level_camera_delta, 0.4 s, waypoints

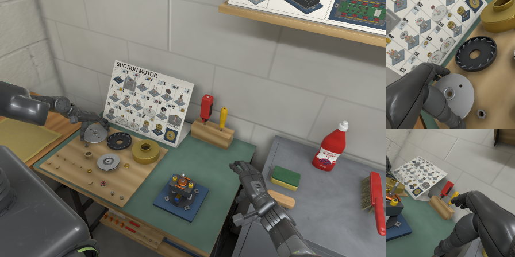R 192 716 580, -23 76 60, -16 -64 75, 96, tips 15 -12 123, 21 106 124, 4 106 125, -13 107 122, -28 104 102. L -391 841 928, 6 100 -3, -78 3 -62, 96, tips 11 14 122, 22 -108 123, 5 -109 125, -13 -104 123, -29 -107 100. Base. Camera 868, 4 64 77, 100 -7 0

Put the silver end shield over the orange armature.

R500500500t500500500r500500500 L500504500500500500496t499495501i500499500m500501500r501504501l500500500 B500500500
